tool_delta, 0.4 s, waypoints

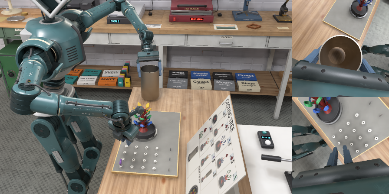R -96 756 915, 3 93 37, 81 20 -55, 18. L 4 718 1412, 7 83 -56, -99 0 -14, 99. Base. Camera 866, -1 52 85, 100 2 0

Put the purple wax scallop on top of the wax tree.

R442515509493483448500 L502501497500500500487 B500500500
